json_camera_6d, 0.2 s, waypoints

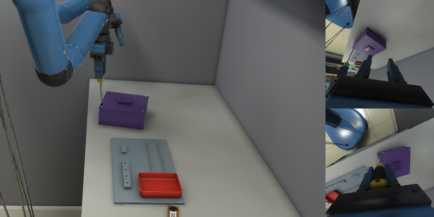R -222 -129 1542, -6 86 51, 10 -51 86, 32. L -193 -265 1781, 31 95 -7, 82 -23 52, 44. Base. Camera 735, 11 -91 -40
{"right": {"position": [-0.222, -0.129, 1.542], "rotation": [-0.994, -0.100, 0.052, 0.096, -0.509, 0.856], "gripper": 0.032}, "left": {"position": [-0.193, -0.265, 1.781], "rotation": [-0.478, 0.220, 0.850, 0.822, -0.230, 0.521], "gripper": 0.044}, "base": [0.000, 0.000, 0.000]}

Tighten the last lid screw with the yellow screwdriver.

{"right": {"position": [-0.221, -0.127, 1.546], "rotation": [-0.887, -0.284, 0.363, 0.457, -0.431, 0.778], "gripper": 0.000}, "left": {"position": [-0.192, -0.265, 1.783], "rotation": [-0.479, 0.220, 0.850, 0.822, -0.228, 0.522], "gripper": 0.044}, "base": [0.000, 0.000, 0.000]}
